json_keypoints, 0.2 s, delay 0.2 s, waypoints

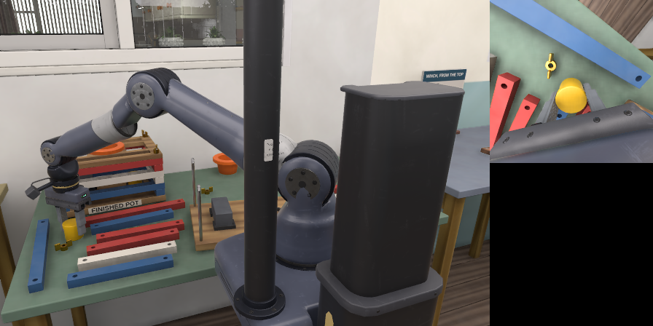R 468 486 28, 0 1 -100, 66 75 0, 48. Base. Camera -545 362 549, 88 -33 -34, -35 -94 0
{"arm": {"points": [468.2, 485.5, 148.3, 445.3, 460.6, 28.2, 490.5, 511.9, 28.4]}, "base": [0.0, 0.0, 0.000]}

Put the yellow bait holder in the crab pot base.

{"arm": {"points": [467.9, 486.4, 158.3, 446.6, 462.1, 38.3, 489.2, 510.4, 38.3]}, "base": [-0.1, -0.1, 0.001]}
